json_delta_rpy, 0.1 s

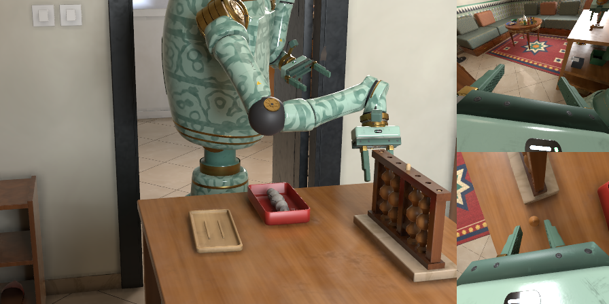R 484 -346 87, 14 -43 -89, -95 -32 0, 46. L 239 429 168, 79 -53 -31, -61 -73 -30, 110. Base. Camera 502 -2012 633, -22 93 -29, 97 23 0

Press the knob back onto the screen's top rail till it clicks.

{"right": {"position": {"x": 1.0, "y": -3.8, "z": -9.4}, "rotation": {"roll": 0.0, "pitch": 0.0, "yaw": -0.2}, "grip": 0.36}}
